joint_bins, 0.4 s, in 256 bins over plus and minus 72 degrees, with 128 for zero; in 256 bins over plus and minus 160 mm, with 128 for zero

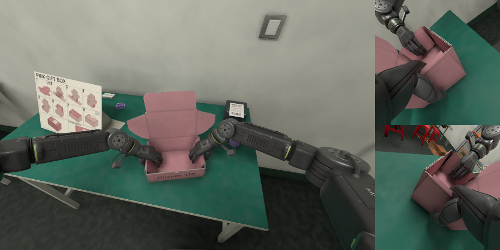R joints 61 35 -81 88 94 -58 -54, 482 -61 30, 1 -4 -100, -13 99 -4, 35, tips 14 30 102, 17 78 106, 3 78 106, -11 76 102, -23 74 92. L joints 79 53 -108 102 105 -37 -49, 454 160 29, 0 4 -100, -12 99 4, 35, tips 13 -24 103, 18 -71 106, 3 -71 107, -11 -69 101, -23 -72 93. Torso joints 730. Base. Camera 136 1 602, 70 0 -71, 0 -100 0

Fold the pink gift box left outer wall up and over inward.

128 128 128 128 128 127 128 255 127 99 129 128 140 125 128 143 128 129 143 127 128 137 124 128 129 128 128 128 127 128 241 128 149 129 128 112 126 129 110 126 128 111 127 128 120 125 128 128 128 128
